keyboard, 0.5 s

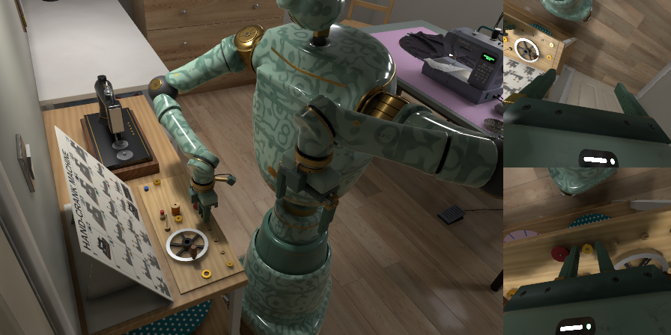R -88 913 866, 0 100 -1, 46 -1 -89, 31. L 140 558 558, 0 100 0, 64 0 -77, 110. Base. Camera 940, 4 63 77, 100 -7 0

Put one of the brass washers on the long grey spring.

R> f1 x21
